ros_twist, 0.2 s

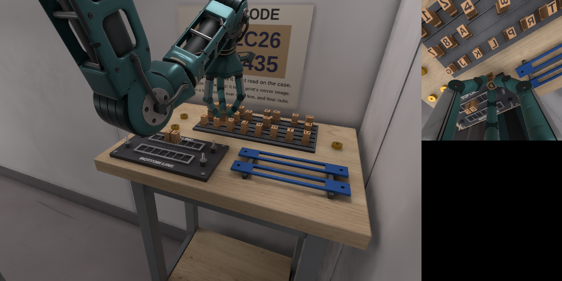R 454 98 96, 1 -4 -100, -62 -79 3, 16, tips 0 -17 153, 11 7 152, -16 9 153. Base. Camera 0 -308 354, 61 62 -50, 70 -71 -1

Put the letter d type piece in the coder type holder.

twist: {linear: {x: -0.205, y: 0.108, z: -0.002}, angular: {x: 0.00, y: 0.00, z: 0.00}}
gripper: {position: 0.001}
thumb: {thumb_x: 0.000, thumb_y: 0.000, thumb_z: 0.000}
index: {index_x: 0.000, index_y: 0.000, index_z: 0.000}
middle: {middle_x: 0.000, middle_y: 0.000, middle_z: 0.000}
cmd_vel: {linear: {x: 0.000, y: 0.000}, angular: {z: 0.00}}
